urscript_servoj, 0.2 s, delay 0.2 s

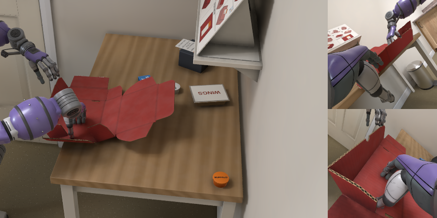R joints 79 30 -53 83 84 -76 -56, 515 -59 797, 1 0 -100, -7 100 0, 60, tips 15 9 124, 21 84 125, 4 84 125, -13 85 122. L joints -16 32 17 127 104 -31 -77, 339 214 795, 49 -36 -80, -62 50 -61, 80, tips 15 1 125, 21 -94 125, 4 -94 125, -12 -95 122. Torso joints 379. Base. Camera 897 -1270 1892, -5 78 -63, 99 9 4
servoj([1.3846, 0.5199, -0.9212, 1.4556, 1.4680, -1.3214, -0.9825]) # right
rq_move(95) # right
set_thumb([0.015, 0.009, 0.124]) # right
set_index([0.021, 0.084, 0.125]) # right
set_middle([0.004, 0.084, 0.125]) # right
set_ring([-0.013, 0.085, 0.122]) # right
servoj([-0.2836, 0.5590, 0.3049, 2.2241, 1.8181, -0.5487, -1.3389]) # left
rq_move(42) # left
set_thumb([0.015, 0.001, 0.125]) # left
set_index([0.021, -0.094, 0.125]) # left
set_middle([0.004, -0.094, 0.125]) # left
set_ring([-0.012, -0.095, 0.122]) # left
set_torso([0.379])
set_base([0.000, 0.000, 0.0000])

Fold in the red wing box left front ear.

servoj([1.3735, 0.5107, -0.9346, 1.4308, 1.4522, -1.3101, -0.9975]) # right
rq_move(93) # right
set_thumb([0.014, 0.011, 0.124]) # right
set_index([0.021, 0.086, 0.126]) # right
set_middle([0.004, 0.087, 0.126]) # right
set_ring([-0.013, 0.086, 0.122]) # right
servoj([-0.1927, 0.2664, 0.1842, 2.1332, 1.8526, -0.4982, -1.6059]) # left
rq_move(43) # left
